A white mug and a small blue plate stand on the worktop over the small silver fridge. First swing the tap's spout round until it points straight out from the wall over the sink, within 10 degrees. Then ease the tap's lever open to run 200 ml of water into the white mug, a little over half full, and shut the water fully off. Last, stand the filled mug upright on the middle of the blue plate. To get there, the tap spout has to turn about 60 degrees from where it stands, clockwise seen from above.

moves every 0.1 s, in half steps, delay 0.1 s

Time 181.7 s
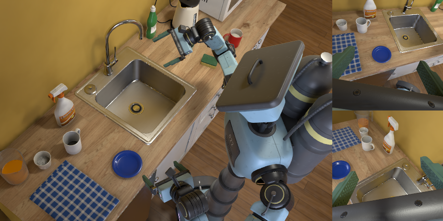C556 R521779507418553481458466584110e602809544 L523780375459557572588502548110e574803293

hold
R499500503
R494498515498502501500
R486494537495508503500
R477494563493512504500
R474498587491516505500e497520490
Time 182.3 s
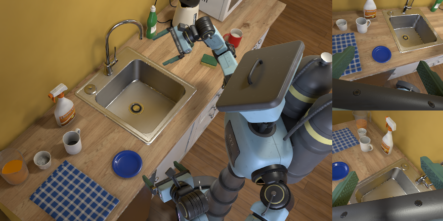C556 R519778512416552482462467586110e602810543 L523780375459557572588502548110e574803293

R472508608489520504500e494528485
R472522629488522502500e496530484
R475538643487526500500e495530482
R483560648486526496500e494532481
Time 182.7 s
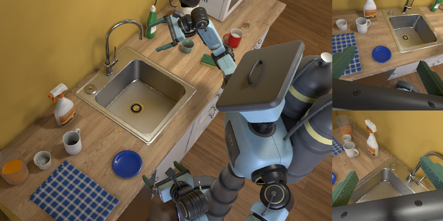C556 R512780537413549490475474593110e601817540 L523780375459557572588502548110e573803293

R492582648485526492500e492534477
R500604639485526490500e492534477
R507622626486524487500e491534475
R512632605485520485500e489532476
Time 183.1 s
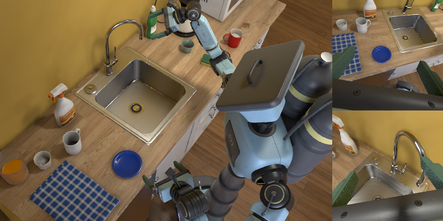C556 R511799567415553501492486599110e599824535 L523780375459557572588502548110e574803293

R515632583486516483500e488528477
R516624559489512483500e489524481
R517608539490508485500e490520482
R515590524491504487500e492516486
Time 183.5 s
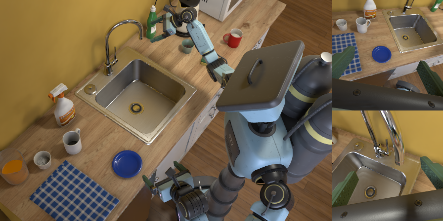C556 R514826583422563503501496600110e597829531 L523780375459557572588502548110e574803293

R510562515493502492500e495510491
R506534506497502495500e499506494
hold
R500500500
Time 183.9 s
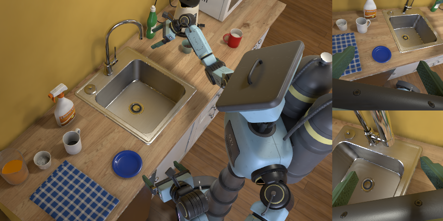C556 R516838586426567502502500600110e596830530 L523780375459557572588502548110e573803293

hold
hold
R489498501500500500491
R477498503500500500468
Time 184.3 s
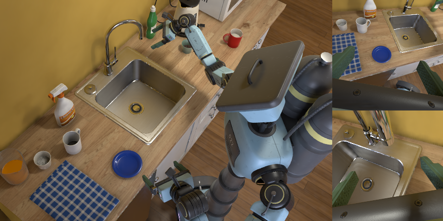C556 R514837586426567502502500600110e596830530 L523780375459557572588502548110e574803293

R459500504
R444502506500502500460
R438500507500502500460
R442500506500500500460
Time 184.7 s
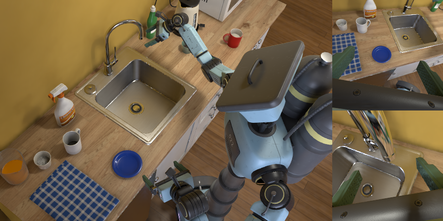C556 R502837588426568502503500600075e589826532 L523780375459557572588502548110e574803293

R455500504500500500464
R470500503
R485498501
Re491502496
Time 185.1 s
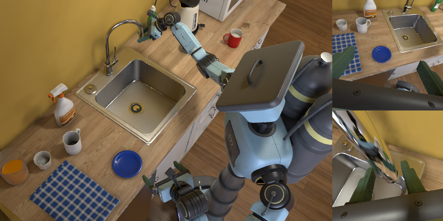C556 R497837588426568502503500600046e585823534 L523780375459557572588502548110e574803293

hold
R502502499500500500474
hold
R500500500
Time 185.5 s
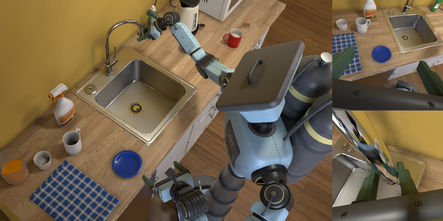C556 R497837588426568502503500600023e584823533 L523780375459557572588502548110e574803293

hold
R499500498
R501500490
R505500477500502500500
R513500457498504501500
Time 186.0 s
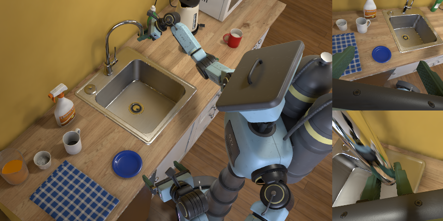C556 R498837586426568503504499600023e585825532 L523780375459557572588503548110e573803293

R516500441498504501500
R514502433498504501500
R510502431500506500507e520542462
R506502428500506500500
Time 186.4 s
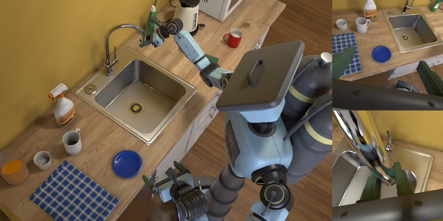C556 R501837571426567507510499600023e591834525 L523780375459557572588502548110e573803293

R502502428499504498500
R495502432499504498500
R489502433499504498500
R483504432500504500500e494522469
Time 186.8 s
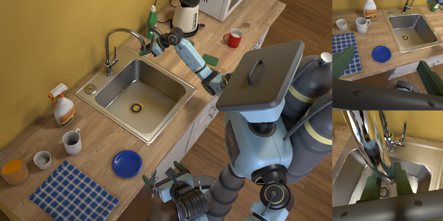C556 R500837558427567510513500599023e593840519 L523780375459557572588503548110e573803293

R477504433500506500500e489522467
R472504436500506500500e485516472
R470504441499504498500e481512478
R476504456499502498500
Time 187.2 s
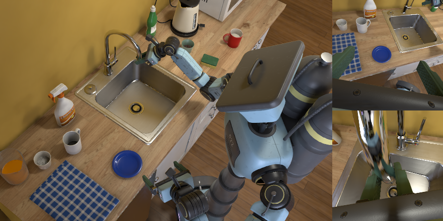C556 R494837543427567513518500598023e590844513 L523780375459557572588503548110e573803293

R482502471500502500500
R492502486
hold
hold
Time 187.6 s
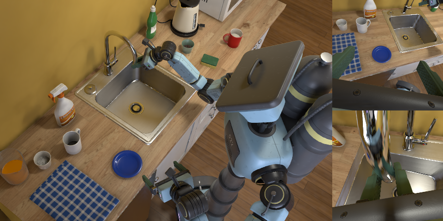C556 R493837540427567514519500598023e589844511 L523780375459557572588502548110e573803293

R500500500500500500500
hold
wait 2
R501500502500500500521
hold
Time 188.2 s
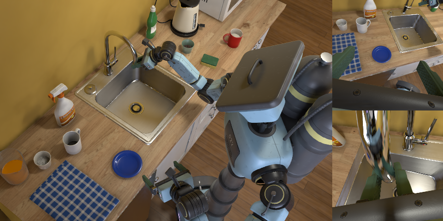C556 R493837540427567514519500598031e589845511 L523780375459557572588502548110e573803293

hold
hold
R500498500500500500505
R508494498
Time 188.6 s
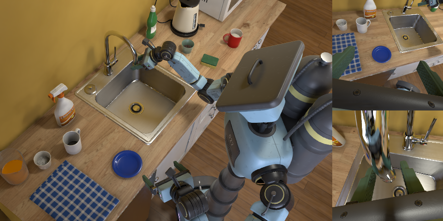C556 R493837540427567514519500598049e589844511 L523780375459557572588502548110e573803293

R517486498499498498516
R534472491
R548458483500498500518
R547468456501490502500
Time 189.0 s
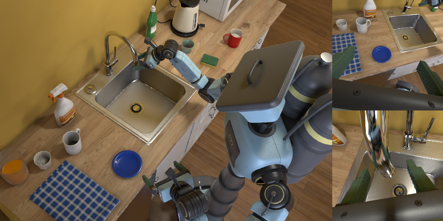C556 R498833539427567513518500598072e592844512 L523780375459557572588502548110e573803293

R537488425501482502514
R521510404499476503500e529522466
R509524395499472503509e527524458
R494530396500472504500
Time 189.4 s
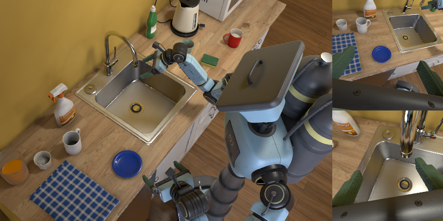C556 R505831523425566503505500600100e598848506 L523780375459557572588502548110e573803293

R480530397500474504505
R464530404499476503500
R449530410499478503503
R436530416499478503500e461508474
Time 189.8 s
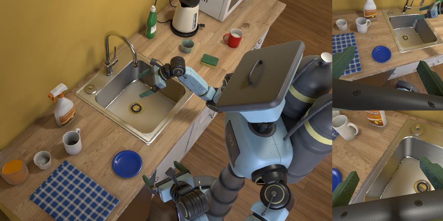C556 R499837501424564489486500599110e597851500 L523780375459557572588503548110e573803293

R429526425499480503500e449506473
R424524432499484503500
R420524437498486501500
R416524441498486501500
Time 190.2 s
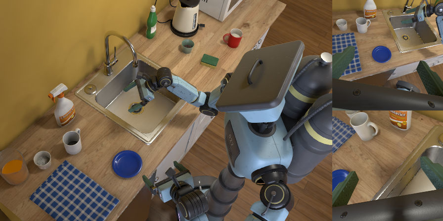C556 R484843485425562479472500596110e585851495 L523780375459557572588503548110e573803293

R415524444499486503500
R412524443499488503500e434488470
R415524444499488503500e433486464
R415522444497488504500
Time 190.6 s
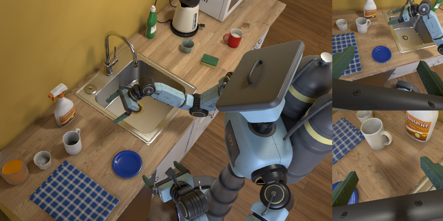C556 R464849471427561470462500592110e571848489 L523780375459557572588503548110e573803293

R415522444496488502500
R419522448498488501500
R427520453499488503500
R446514463499492503500
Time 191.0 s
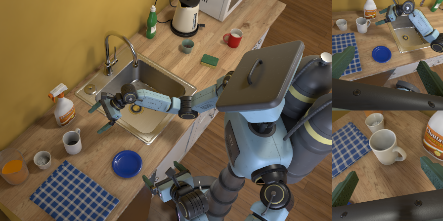C556 R448853460429560463454500589110e557842484 L523780375459557572588503548110e573803293

R465508478500496500500
R484504491
R495502498
R498500501498500501500
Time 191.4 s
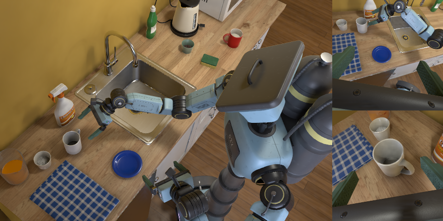C556 R442855456430560461451500587110e552839482 L523780375459557572588503548110e573803293

hold
hold
R494506497
R484516491
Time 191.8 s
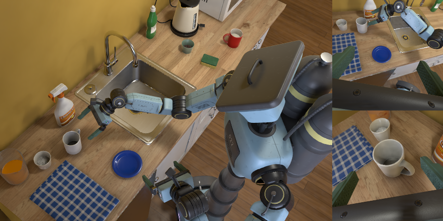C556 R441855456430559461451500587110e552839482 L523780375459557572588502548110e573803293

R470528482
R460538476e468478470
R456540474
R459536475
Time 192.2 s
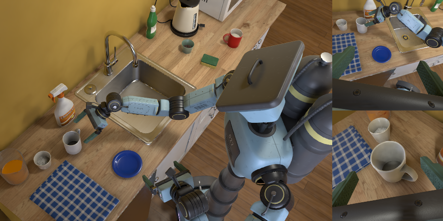C556 R433862451430560461451500587110e546835477 L523780375459557572588502548110e573803293

R463532477
R466528480
R474522485
R483516489
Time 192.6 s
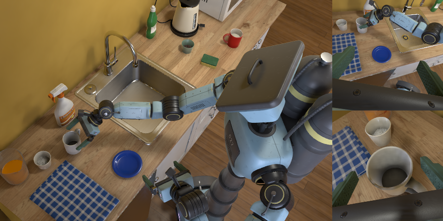C556 R426868447430559461451500587110e538827473 L523780375459557572588503548110e573803293

R492510493
hold
hold
R501500502500500500460
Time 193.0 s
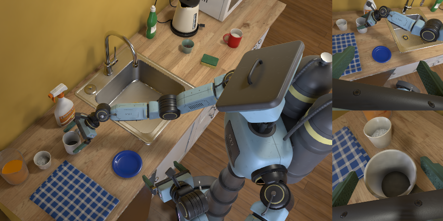C556 R424869446430559461451500587110e537825472 L523780375459557572588502548110e573803293

R501500502500500500460
R500500500500500500460
R500500500500500500460
R500500500500500500490
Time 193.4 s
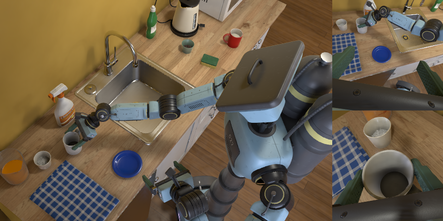C556 R424869446430559461451500587079e537825472 L523780375459557572588502548110e573803293

R500500500500500500490
R500500500500500500490
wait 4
R500488500
R501472502
R507446512500502500500
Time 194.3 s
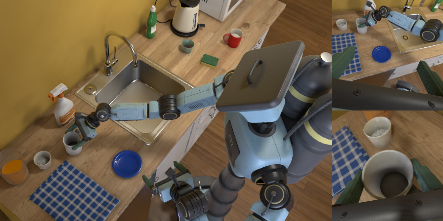C556 R425868446430560461451500587079e537826472 L523780375459557572588502548110e573803293

R521434525500504500500
R542452552501508502500e548548529
R559480575501514502500e565560535
R570500587500516500500e574560544
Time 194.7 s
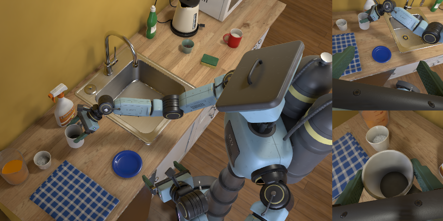C556 R433858456428560466457500590079e547835478 L523780375459557572588502548110e574803293

R571502589500516500500e572550545
R573502588500514500500e573542542
R572502586501514502500
R572504586501516502500
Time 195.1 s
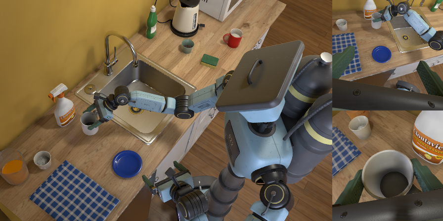C556 R446859472425560473466500594079e562845488 L523780375459557572588502548110e573803293

R571502589500516500500
R571502589500516500500
R574504590500516500500e572516532
R573508588501516502500e572514524
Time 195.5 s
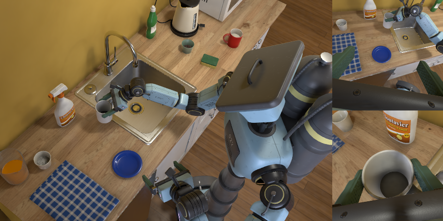C556 R462860491422560482477500597079e578849495 L523780375459557572588502548110e573803293

R572512586501516502500e573510522
R570526583500518500500e572510515
R568542579500520500500e571510505
R563562566500522500500
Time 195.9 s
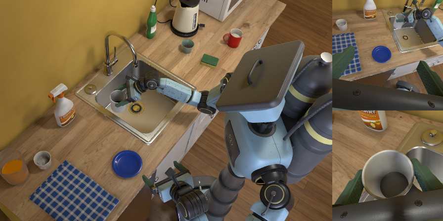C556 R477864509420560492490500599079e593851499 L523780375459557572588502548110e573803293

R556576556500522500500
R548588547500522500500
R542592543500522500500
R537592543500520500500
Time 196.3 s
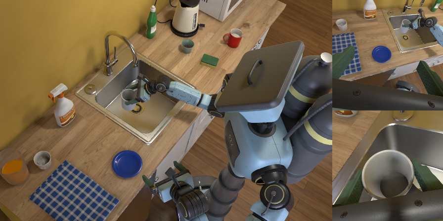C556 R489884522420559506508500600079e603853494 L523780375459557572588502548110e573803293

R532586546502516499500
R522576554502512499500
R513566561500508500500
R502556558
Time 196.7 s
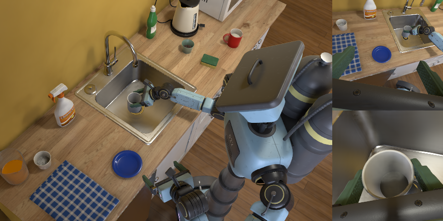C556 R494899532421559513517500599079e604852496 L523780375459557572588502548110e573803293

R497550549
R498540530
R501528511
R503516501
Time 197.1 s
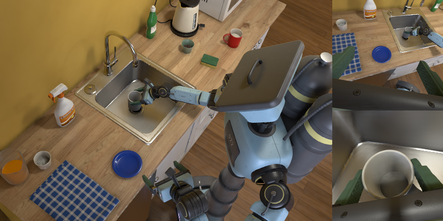C556 R493910540421559514517500599079e600850503 L523780375459557572588502548110e573803293

hold
hold
hold
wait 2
R501498497
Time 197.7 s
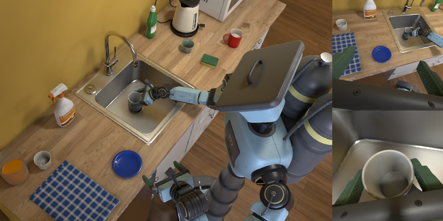C556 R493911540421560514517500599079e599850503 L523780375459557572588502548110e573803293

hold
R499498498
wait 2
R502500499
R502504499
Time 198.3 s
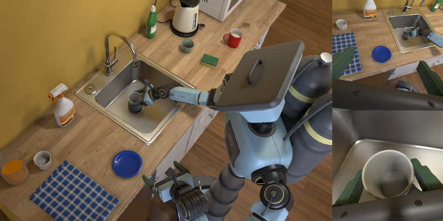C556 R493911540421560514517500599079e599850503 L523780375459557572588502548110e573803293

R502508499
R500508500
R501510502
R501510502
